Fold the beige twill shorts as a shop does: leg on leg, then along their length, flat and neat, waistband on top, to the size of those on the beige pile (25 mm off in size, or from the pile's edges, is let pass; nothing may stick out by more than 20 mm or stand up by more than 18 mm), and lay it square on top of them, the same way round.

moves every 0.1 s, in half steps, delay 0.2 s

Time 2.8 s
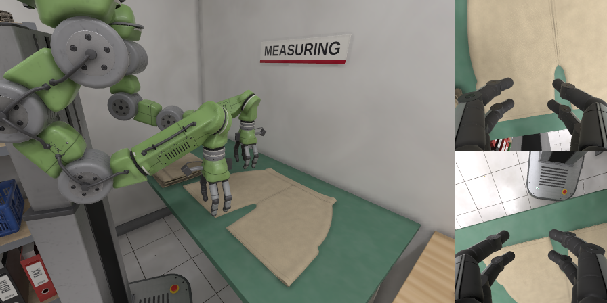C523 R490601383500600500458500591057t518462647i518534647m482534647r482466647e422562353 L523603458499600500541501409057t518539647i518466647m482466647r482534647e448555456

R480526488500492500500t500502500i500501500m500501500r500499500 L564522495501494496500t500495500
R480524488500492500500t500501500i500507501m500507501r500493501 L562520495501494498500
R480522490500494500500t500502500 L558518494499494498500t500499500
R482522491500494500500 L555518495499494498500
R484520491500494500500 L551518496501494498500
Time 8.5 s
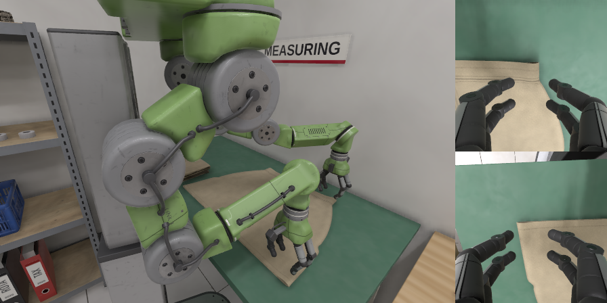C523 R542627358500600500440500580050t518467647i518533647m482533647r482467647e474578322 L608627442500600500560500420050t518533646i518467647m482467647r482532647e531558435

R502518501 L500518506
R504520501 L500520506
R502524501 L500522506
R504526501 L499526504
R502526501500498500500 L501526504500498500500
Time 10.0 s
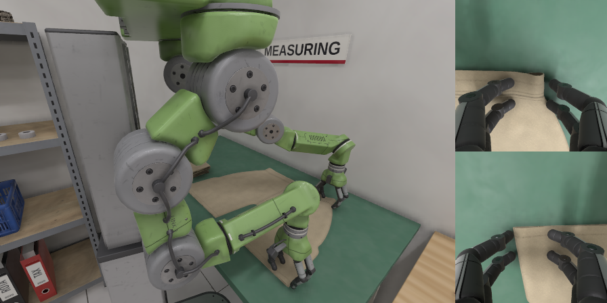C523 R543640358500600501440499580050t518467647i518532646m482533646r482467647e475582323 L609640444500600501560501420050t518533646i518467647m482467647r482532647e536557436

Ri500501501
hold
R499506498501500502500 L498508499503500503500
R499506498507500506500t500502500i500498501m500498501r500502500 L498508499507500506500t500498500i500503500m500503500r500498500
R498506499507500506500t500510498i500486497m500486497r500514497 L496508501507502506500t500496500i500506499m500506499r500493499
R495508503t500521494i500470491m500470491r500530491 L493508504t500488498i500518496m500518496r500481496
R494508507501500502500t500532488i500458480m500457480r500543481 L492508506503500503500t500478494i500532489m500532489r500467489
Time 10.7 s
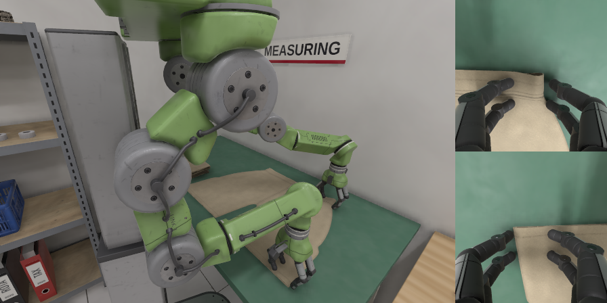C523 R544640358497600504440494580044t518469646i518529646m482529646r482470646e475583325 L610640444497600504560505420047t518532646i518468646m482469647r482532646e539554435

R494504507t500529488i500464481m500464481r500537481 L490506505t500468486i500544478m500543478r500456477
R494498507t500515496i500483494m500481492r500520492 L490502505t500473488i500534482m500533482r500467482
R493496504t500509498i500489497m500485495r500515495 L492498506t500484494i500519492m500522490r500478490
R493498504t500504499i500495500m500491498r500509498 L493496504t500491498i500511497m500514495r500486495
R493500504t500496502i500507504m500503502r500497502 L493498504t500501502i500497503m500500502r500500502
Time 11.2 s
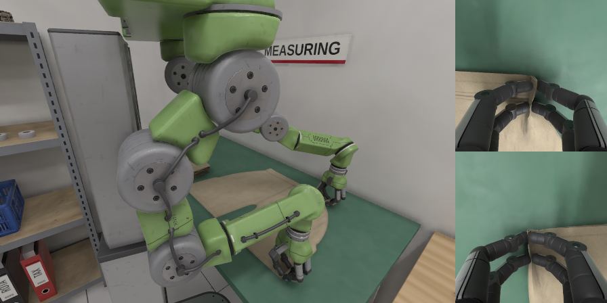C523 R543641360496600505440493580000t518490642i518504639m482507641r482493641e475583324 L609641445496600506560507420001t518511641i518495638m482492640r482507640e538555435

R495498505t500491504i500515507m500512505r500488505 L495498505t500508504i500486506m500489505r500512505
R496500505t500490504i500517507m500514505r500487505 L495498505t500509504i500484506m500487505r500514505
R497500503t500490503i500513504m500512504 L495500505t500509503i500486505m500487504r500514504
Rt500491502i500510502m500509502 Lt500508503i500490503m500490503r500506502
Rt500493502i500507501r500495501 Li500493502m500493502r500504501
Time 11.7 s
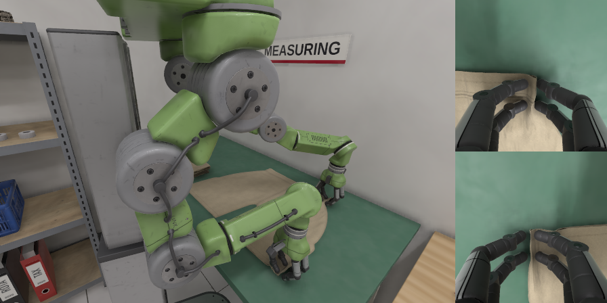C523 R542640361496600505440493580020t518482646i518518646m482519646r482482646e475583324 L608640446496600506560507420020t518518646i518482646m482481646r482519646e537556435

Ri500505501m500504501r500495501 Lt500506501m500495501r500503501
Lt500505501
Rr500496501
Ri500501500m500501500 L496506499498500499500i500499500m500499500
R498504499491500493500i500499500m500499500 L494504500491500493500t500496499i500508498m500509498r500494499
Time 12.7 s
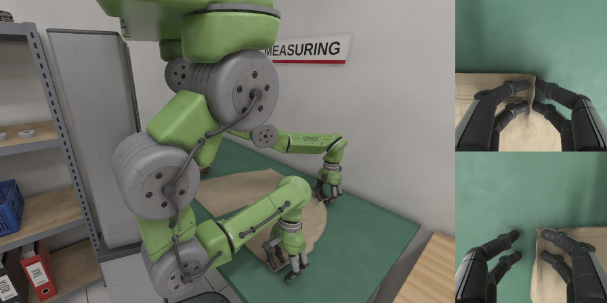C523 R542640361503600496440505580029t518477648i518522646m482521647r482479647e476583320 L607640446503600496560495420005t518512643i518492642m482490643r482509643e531562438

R509502484 L505500489i500492502m500492502r500506501
R511502482i500501501 L506502487i500494502m500494501r500501500
R512502480i500501501 L506504487m500496501r500499500
R512504480 L506504487r500499500
R511504482 L506504487
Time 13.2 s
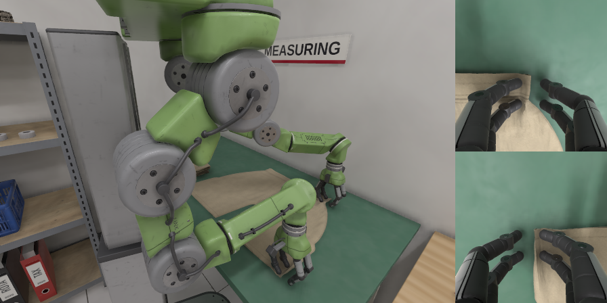C523 R545640356503600497440504580025t518479647i518520647m482521647r482480647e475582322 L610640443503600496560495420027t518520647i518478647m482477647r482521647e533559437

R511504484 L505504489m500500501
R508504488 L503504490m500501500
R505504489 L502506492i500501500m500502500
hold
Lm500503500
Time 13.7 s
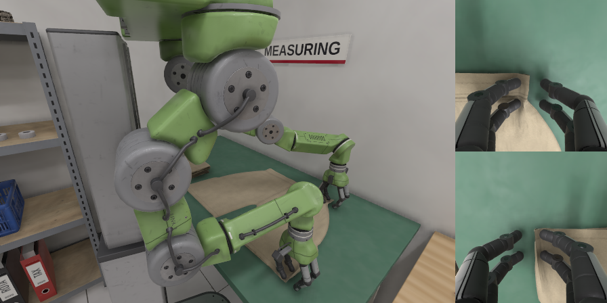C523 R547640354503600497440504580025t518479647i518520647m482522647r482480647e475583325 L612640441503600496560495420027t518520647i518477647m482477647r482521647e536557436

L496504499i500501500
Rm500498500 Li500501500m500503499
Rt500499500i500502501m500499500r500498500 Lt500502500i500499500m500501499r500501500
R499496498t500493500i500509501m500506500r500493500 L497498497500500500500t500507500i500493500m500494499r500507500
R501488498501500502500t500488500i500516500m500513499r500487500 L497492497502500501500t500512500i500485500m500486500r500512500
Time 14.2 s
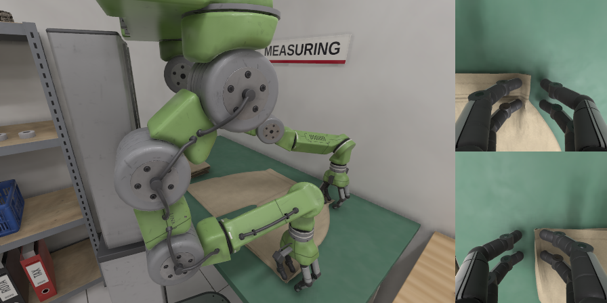C523 R547640354503600497440504580026t518479647i518521647m482521647r482480647e475583325 L612640441503600496560495420026t518521647i518479647m482479646r482521647e536557436

R500482500503500503500i500517500m500513500r500489500 L498486499503500503500i500484500m500486500
R498480501505500504500i500507500m500507500 L497482503505500504500i500490500m500492500
R494482507i500500499 L495480505503500503500i500499500m500498500
R491486510502500501500 L493484504503500503500m500501500
R489490516i500498500 L490486507i500503500
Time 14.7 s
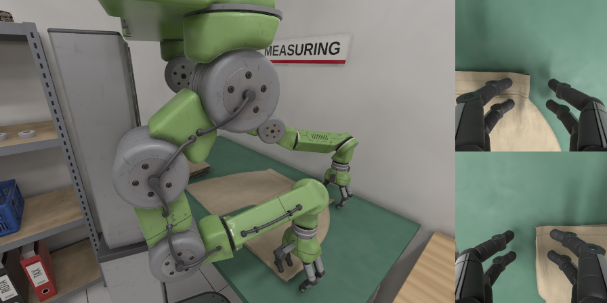C523 R547636354500600500440501580052t518467647i518535647m482534647r482467647e475582326 L611636441500600499560499420052t518533647i518464647m482466646r482533647e536556435

R488492520i500499500 L487490511
R486494519 L488492513
R484496518 L490494514
R488498513 L491498510
hold
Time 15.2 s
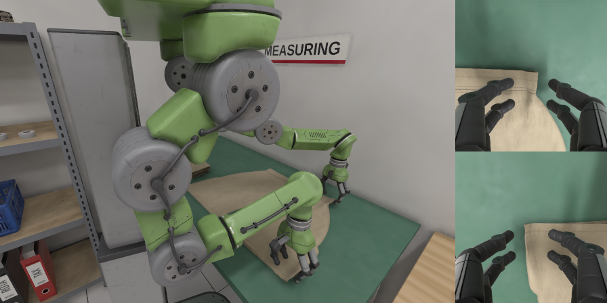C523 R544634359501600500440501580050t518467647i518533646m482534647r482467647e476581323 L609634444500600500560500420050t518533647i518467647m482467646r482533647e533558436

hold
hold
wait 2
L496498501
hold
L496498499
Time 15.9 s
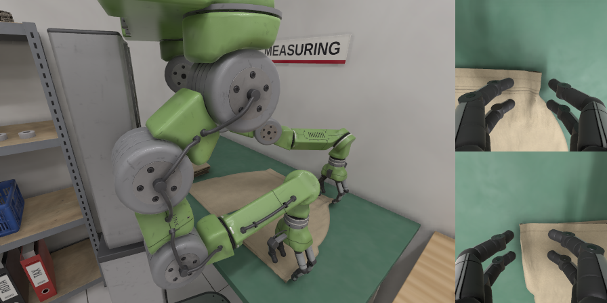C523 R544634359500600500440500580050t518467647i518533646m482534647r482467647e476581323 L609634445500600500560500420050t518533647i518467647m482467646r482533647e533558436

hold
hold
R500508500 L498504501
R499516502 L495512503
R499520502 L495520503499500498500
R499522502498500499500 L496522501
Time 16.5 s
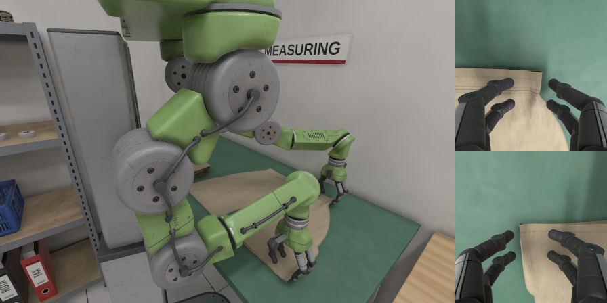C523 R544636359500600500440500580050t518467647i518533646m482534647r482467647e476582323 L608635445500600500560500420050t518533647i518467647m482467646r482533647e533559436

R498520501 L496520501
R499516502 L496516501498500499500
R499510502
Rt500502500i500498500m500497500r500503500 L496502501t500498500i500503500m500502500r500497500
R496504501t500504499i500495500m500495500r500506499 L495504503t500496499i500505499m500505499r500494499
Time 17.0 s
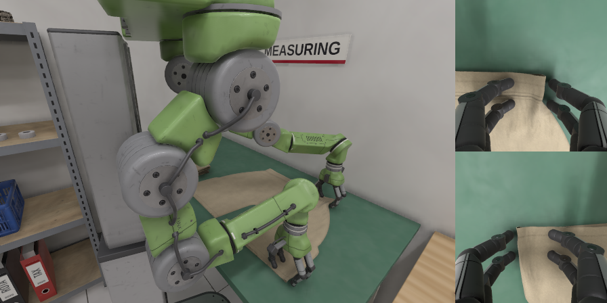C523 R544640360500600499440501580050t518467647i518533646m482533646r482467647e477583323 L608640445501600499560499420050t518533647i518467646m482467646r482533647e533560437

R495504503t500512497i500485497m500484497r500516496 L495504503t500488497i500516497m500516497r500483496
R495504503t500503500i500496500m500496500r500503500 L495502503t500497500i500503501m500503501r500497500
R495502503t500510498i500486497m500486497r500514497 L495500505t500490498i500514497m500513497r500486496
R495500503t500521493i500472489m500471489r500529489 L495500505t500479493i500529489m500528489r500472489
R495502505t500531486i500460479m500459479r500542478 L493502504t500469486i500540478m500540478r500459478
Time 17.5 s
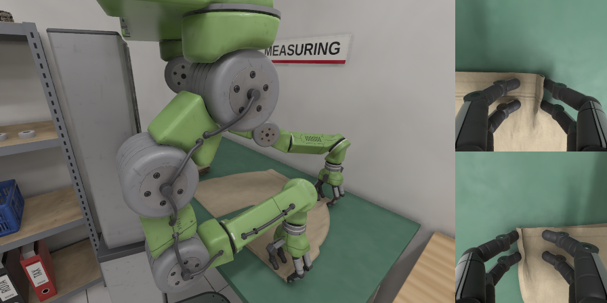C523 R543640361500600499440501580032t518476646i518523645m482523645r482477645e477583322 L607640446501600499560499420032t518525646i518477645m482477645r482522645e532561437

R495500505t500523490i500470485m500470485r500530484 L495498505t500477490i500529485m500530485r500470485
R493500504t500515494i500481492m500479490r500521490 L495498505t500485494i500519491m500521490r500479490
R493500504t500509498i500488496m500486495r500514495 L495498505t500491497i500512496m500514495r500486495
R495500505t500492504i500508505m500508505r500492505 L492498506t500508504i500491505m500492505r500508505
R495500505t500497502i500502503m500501503r500499503 L494498507t500503502i500498503m500499502r500501502
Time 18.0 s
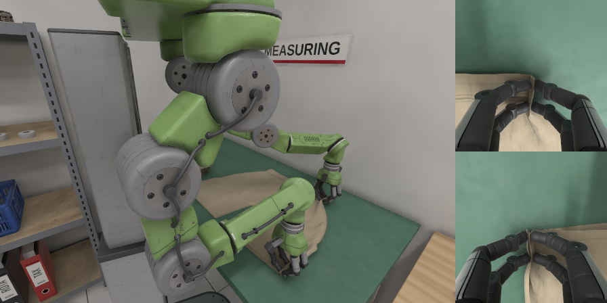C523 R542640362501600499440501580002t518490643i518507642m482509642r482492642e477583321 L606640447501600499560498420002t518511643i518493641m482491642r482507642e531562437

R495502505t500500501i500498501m500497501r500503501 L495500505t500499501i500502501m500503500r500497500
Rt500502500i500498500m500497500r500503500 Lt500498500i500502500m500503500r500497500
Ri500500501m500499500 Li500500501m500500501r500499501
Ri500501501m500500501r500501500 Lt500501501r500500501
Rt500500501i500502501m500501501r500500501 Li500498502m500499501r500501501
Rt500502500i500498500m500498500r500503499 Lt500498500i500501500m500502500r500497499
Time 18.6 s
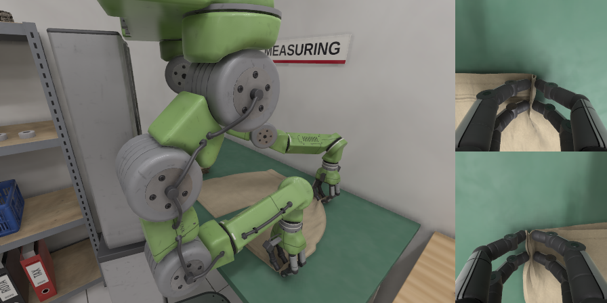C523 R542641363500600499440501580007t518487646i518509645m482510645r482489646e478583321 L606640448501600499560498420006t518513645i518491645m482490645r482509645e530562438

Rt500513495i500484493m500484493r500518492 Lt500488495i500516493m500516493r500483492
Rt500524487i500469481m500469481r500533479 Lt500477488i500530481m500531481r500469480
Rt500529482i500462472m500461472r500540471 Lt500472483i500537473m500538472r500462472
R498498501 Lt500472483r500462472
R495490505 L498496501
R491480508502500501500 L495492503
R490470512504500501500 L495492503
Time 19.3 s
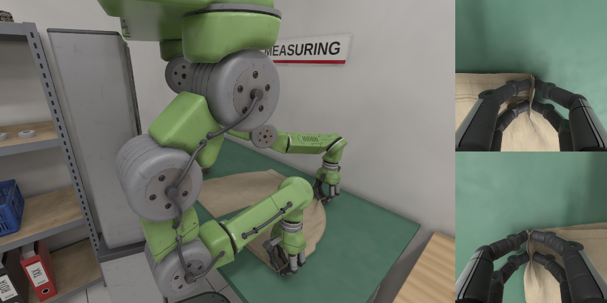C523 R542640363500600499440501580000t518491645i518507644m482508644r482492645e478583320 L606640448501600499560498420000t518510645i518493644m482492644r482508644e530562438

R488466513505500504500 L495490503
R487466515505500504500 L495488505502500501500
R484464518505500504500 L495488505
R484460520505500504500 L495488505
R483460522505500504500 L493488504
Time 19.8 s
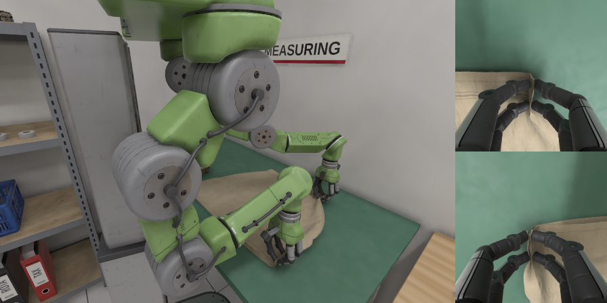C523 R539632367498600503440497580000t518491644i518507644m482508644r482492645e479581320 L605638449500600499560499420000t518509644i518493644m482492644r482507644e529563438

R481458524507500504500 L493488504
R481458524508500502500 L494486507
R480458526508500502500 L492488506
R478458527508500502500 L492488506502500501500
R478456527508502502500 L494486507
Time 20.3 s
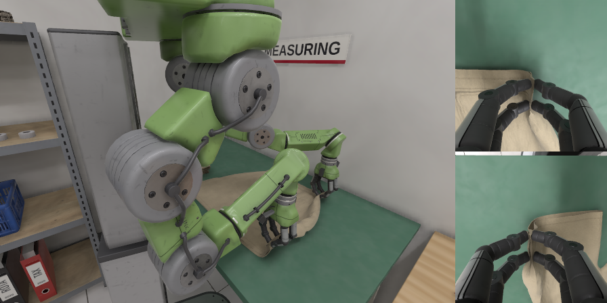C523 R534621373496600509440491580000t518491644i518507644m482508644r482492645e481579319 L603635450500600499560499420000t518509644i518493644m482492644r482507644e527563438

R478458527510502503500 L492488506
R477460529510500503500 L491488508
R477460529508500502500 L491488508
R477462529508500502500 L494488507
R478464527508500502500 L492490506
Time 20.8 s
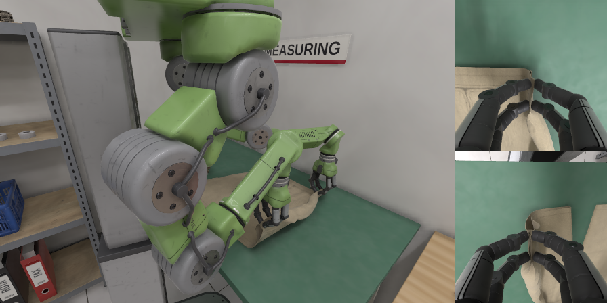C523 R529610381494599516441484579000t518491644i518507644m482508644r482492645e485577318 L602632452500600500560500420000t518509644i518493644m482492644r482507644e526563439

R478466527508500502500 L492490506
R478468525508500502500 L492490506
R478470525508500502500 L492490506
R481474522506500502500 L495492505
R482478520506500502500 L496492505
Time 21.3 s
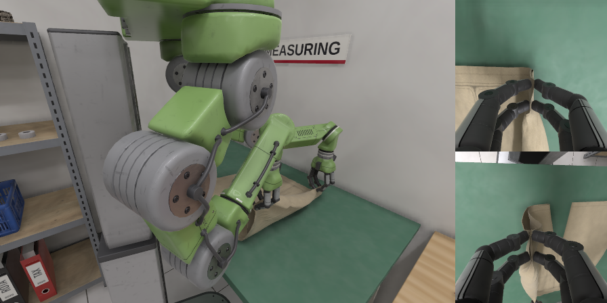C523 R523600389493597523441477578000t518491644i518507644m482508644r482492645e489576319 L600629454500600500560500420000t518509644i518493644m482492644r482507644e524564440

R485482516 L495494505
R489488509503500503500
hold
R498498499
L498498499
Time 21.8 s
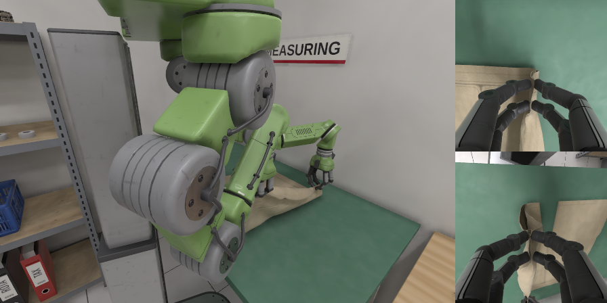C523 R520596393491596526442474577000t518491644i518507644m482508644r482492645e491576321 L600628455500600500560500420000t518509644i518493644m482492644r482507644e524564440

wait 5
R498498499
R498490499e501486498 L498490499e502486501
R498474499e501470498 L498474499e502470501
R496458499501500498500e500458500 L498458499e502456501
R496452499e500452500 L496450499e502450501
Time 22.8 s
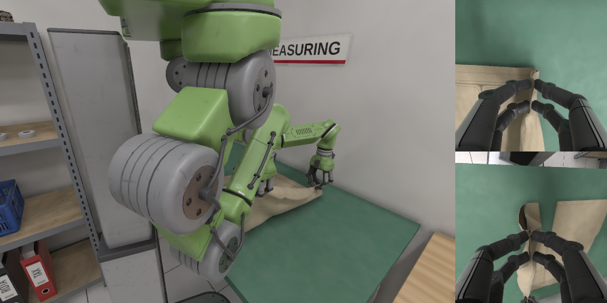C523 R520595393491596526442474577000t518491644i518507644m482508644r482492645e491572320 L600627455500600500560500420000t518509644i518493644m482492644r482507644e524561440

R498452499e501452502 L498450499e502450501
R498460499e501458502 L498460501e504458501
R498472499 L498474501e502472501
Le502490501
hold
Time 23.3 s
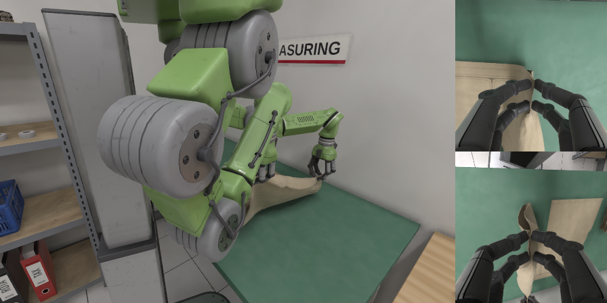C523 R520583393491596526442474577000t518491644i518507644m482508644r482492645e491561320 L600615455500600500560500420000t518509644i518493644m482492644r482507644e524549440

hold
L498496499
hold
hold
B499503500
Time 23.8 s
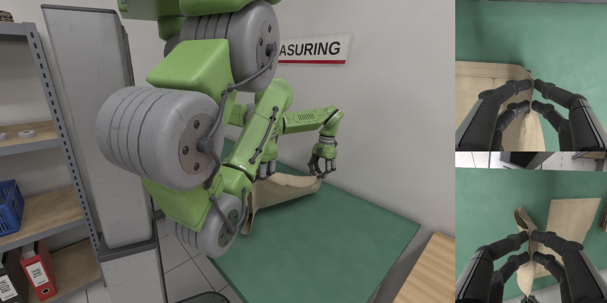C523 R520582393491596526442474577000t518491644i518507644m482508644r482492645e491561320 L600615455500600500560500420000t518509644i518493644m482492644r482507644e524549440

B497511500
B494523500
B490535499
L491498510498500499500 B487545499
B485553500
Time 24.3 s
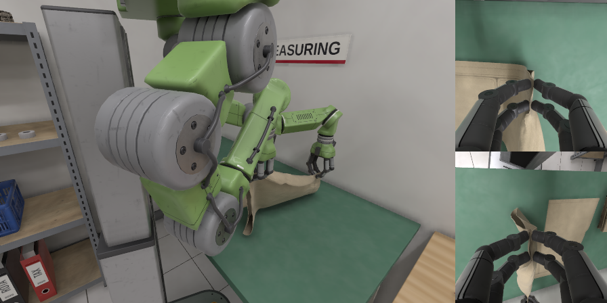C523 R516582399491596527442473577000t518491644i518507644m482508644r482492645e485561327 L595615461500600501560501420000t518509644i518493644m482492644r482507644e518549447

B484557500
B483559499
R501500496 B483557499
B485552499
B487545500
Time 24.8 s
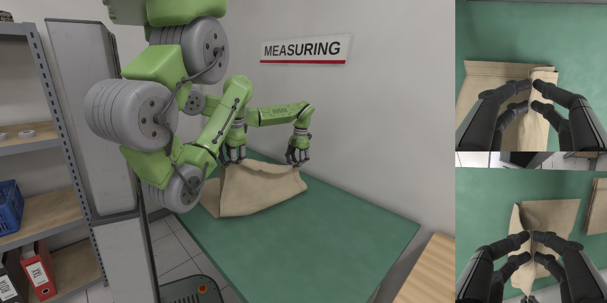C523 R498582423492596526442474577000t518491644i518507644m482508644r482492645e466561353 L577615485500600500560500420000t518509644i518493644m482492644r482507644e500549473

B490537500
B492527500
B496514499
hold
hold
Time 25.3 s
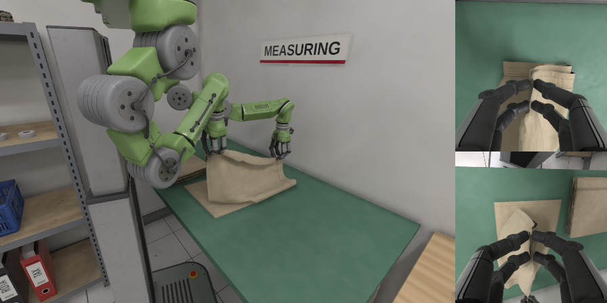C523 R484582441492596526442475578000t518491644i518507644m482508644r482492645e455561368 L564615503500600499560499420000t518509644i518493644m482492644r482507644e489549487

hold
hold
hold
hold
hold
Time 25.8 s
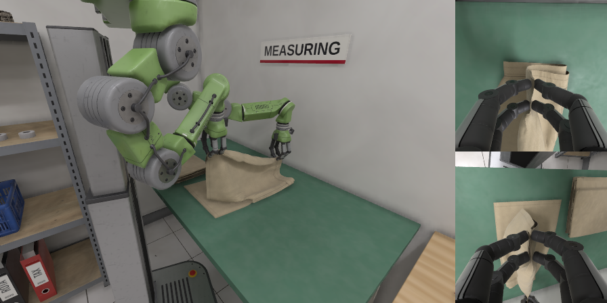C523 R486582439491596526442474577000t518491644i518507644m482508644r482492645e455561367 L566615501500600500560500420000t518509644i518493644m482492644r482507644e489549487

hold
hold
hold
hold
hold
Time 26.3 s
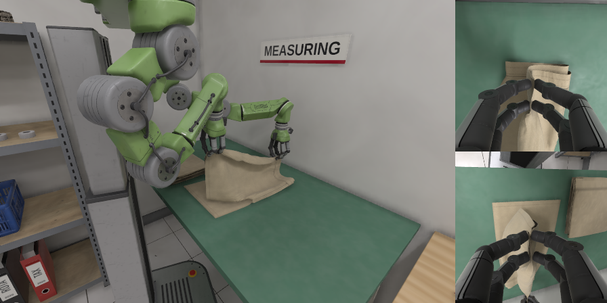C523 R485582440492596526442474577000t518491644i518507644m482508644r482492645e455561367 L565615502500600500560500420000t518509644i518493644m482492644r482507644e489549487

hold
hold
hold
hold
hold
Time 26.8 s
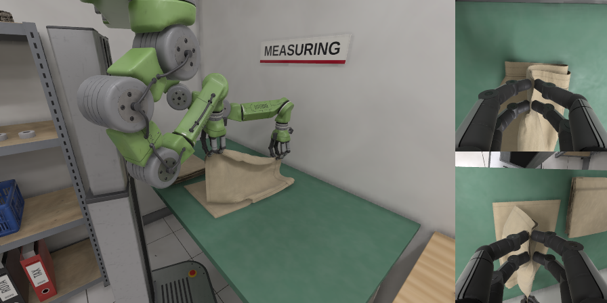C523 R485582440492596526442474577000t518491644i518507644m482508644r482492645e455561367 L565615502500600500560500420000t518509644i518493644m482492644r482507644e489549487

hold
hold
hold
hold
hold
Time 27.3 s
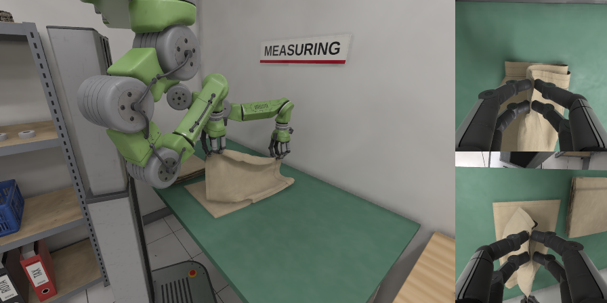C523 R485582440492596526442474577000t518491644i518507644m482508644r482492645e455561367 L565615502500600500560500420000t518509644i518493644m482492644r482507644e489549487

hold
hold
hold
hold
hold
